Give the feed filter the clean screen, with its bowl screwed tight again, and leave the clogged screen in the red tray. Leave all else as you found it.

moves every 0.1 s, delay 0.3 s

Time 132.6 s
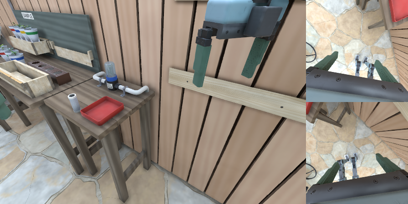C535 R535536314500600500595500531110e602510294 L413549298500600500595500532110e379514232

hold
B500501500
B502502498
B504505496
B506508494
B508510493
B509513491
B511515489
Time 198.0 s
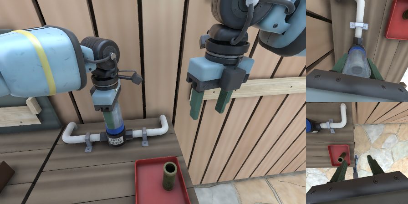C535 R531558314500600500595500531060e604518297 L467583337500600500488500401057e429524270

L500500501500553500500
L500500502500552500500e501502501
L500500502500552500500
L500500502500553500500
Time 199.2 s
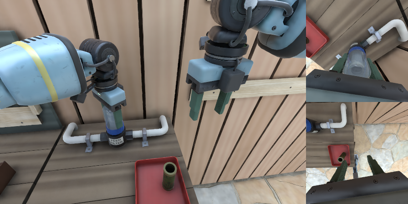C535 R531559314500600500595500531060e604519297 L466584337500600500437500578056e426531271

L502500501500553500500
L502500501500553500500
L502500500500552500500e501499500
L502500500500552500500
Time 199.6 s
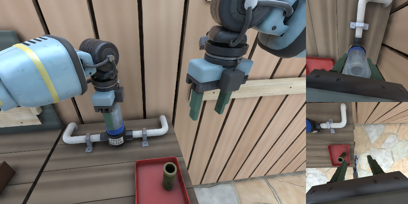C535 R531559314500600500595500531060e604519297 L466584337500600500511500599056e426533271

L502500500500553500500
L502500500500550500500
L502500500500531500500
L502500500500512500500
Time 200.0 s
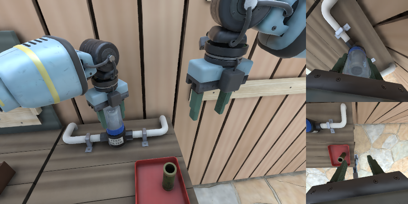C535 R531559314500600500595500531060e604519297 L466585337500600500577500563056e426534271

hold
hold
L501500499500500500516
hold
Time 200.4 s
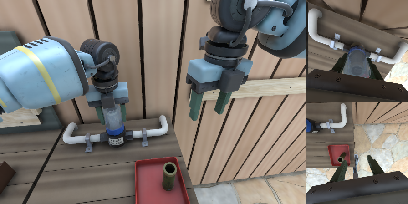C535 R531559314500600500595500531060e604519297 L466585337500600500598500521056e426534272

hold
hold
L500500501500496500500
L500500500500478500500
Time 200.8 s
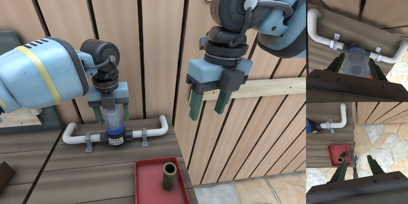C535 R531559314500600500595500531060e604519297 L466585337500600500598500520072e426534272

L500500500500458500500
L500500500500449500500
L500500500500448500500
L500500500500448500500
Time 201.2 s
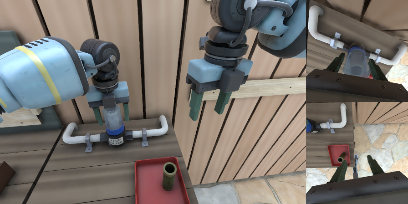C535 R531559314500600500595500531060e604519297 L466585337500600500594500533072e426534272

L500500500500447500500
L500500500500447500500e500494499
L500500500500448500500
L501499500500448500500
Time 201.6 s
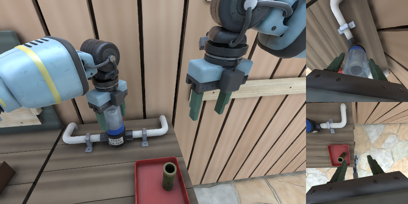C535 R531559314500600500595500531060e604519297 L466585337500600500545500589072e426534271

L500500500500447500500
L500500500500447500500
L500500500500448500500
L500500500500448500500
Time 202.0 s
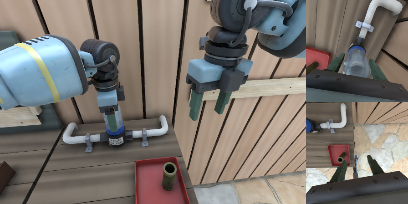C535 R531559314500600500595500531060e604519297 L466585337500600500469500595072e427532271

L500500500500447500500
L500500500500447500500e502493499
L500500500500448500500
L500500500500448500500
